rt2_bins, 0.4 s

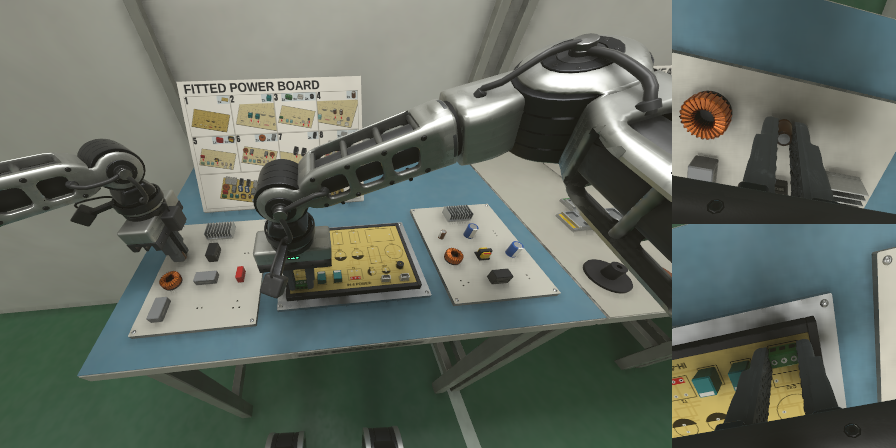R 356 50 40, 0 0 -100, -6 100 0, 22. L 442 309 30, 0 0 -100, 100 6 0, 11. Base. Head -2 46. Camera 120 -4 430, 70 -3 -72, -4 -100 0

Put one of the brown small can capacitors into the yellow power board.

0 128 128 127 128 128 128 170 128 128 128 128 128 128 255 128 128 128 128 128
